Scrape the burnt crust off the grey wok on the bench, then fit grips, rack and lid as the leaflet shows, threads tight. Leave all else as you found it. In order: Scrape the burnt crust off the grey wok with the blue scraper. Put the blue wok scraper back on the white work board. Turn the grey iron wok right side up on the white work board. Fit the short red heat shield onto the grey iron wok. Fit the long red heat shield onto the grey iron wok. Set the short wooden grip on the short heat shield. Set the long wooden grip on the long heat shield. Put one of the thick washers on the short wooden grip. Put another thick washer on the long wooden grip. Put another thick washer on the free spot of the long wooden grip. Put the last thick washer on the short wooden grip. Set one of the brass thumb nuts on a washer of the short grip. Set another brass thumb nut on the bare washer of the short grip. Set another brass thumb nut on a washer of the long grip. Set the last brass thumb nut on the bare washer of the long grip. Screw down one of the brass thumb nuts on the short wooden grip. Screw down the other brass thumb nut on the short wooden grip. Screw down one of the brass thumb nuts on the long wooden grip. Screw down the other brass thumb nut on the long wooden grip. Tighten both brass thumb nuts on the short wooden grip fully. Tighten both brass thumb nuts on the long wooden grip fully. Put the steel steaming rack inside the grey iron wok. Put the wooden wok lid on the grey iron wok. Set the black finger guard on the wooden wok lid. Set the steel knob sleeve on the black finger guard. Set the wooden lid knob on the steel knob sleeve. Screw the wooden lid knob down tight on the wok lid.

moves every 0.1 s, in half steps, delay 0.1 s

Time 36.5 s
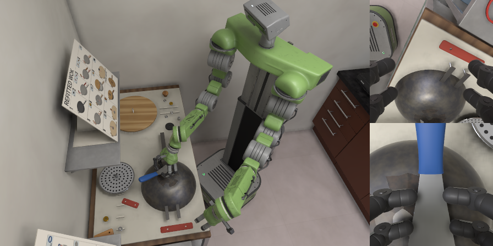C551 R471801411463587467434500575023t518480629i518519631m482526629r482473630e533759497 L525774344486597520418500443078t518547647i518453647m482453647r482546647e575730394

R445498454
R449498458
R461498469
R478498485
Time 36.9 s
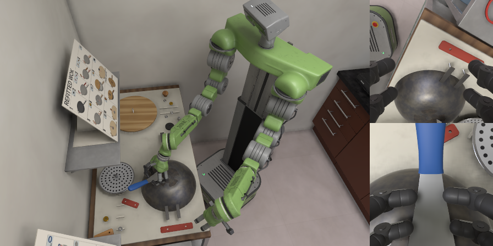C551 R458801400464587468434500575023t518480629i518519631m482526629r482473629e523753484 L525774344486597520418500443078t518547647i518453647m482453647r482546647e575730395

hold
hold
R519498518
R536500531
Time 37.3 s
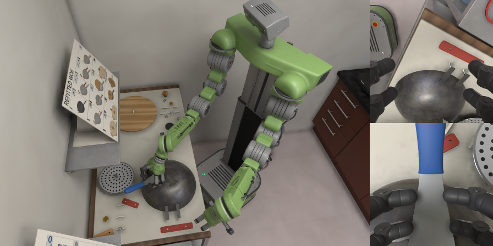C551 R457801399463587468434500575023t518480629i518519631m482526629r482473630e522753483 L525774344486597520418500443078t518547647i518453647m482453647r482546647e575730395

R549502544
R554502548
R555502552
R555502549
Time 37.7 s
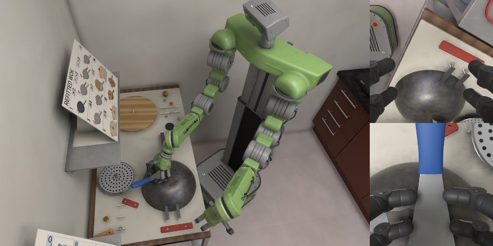C551 R465801406463587467434500575023t518480629i518519631m482526629r482473630e529757492 L525774344486597520418500443078t518547647i518453647m482453647r482546647e575730395

R548502542
R535502533
R503502506
R471502478
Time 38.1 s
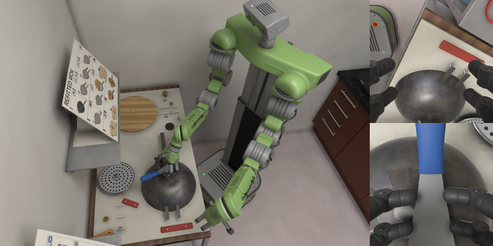C551 R475801415463587467434500575023t518480629i518519631m482526629r482473630e536759501 L525774344486597520418500443078t518547647i518453647m482453647r482546647e575730394

R451500459
R446500455
R445500454
R445498456
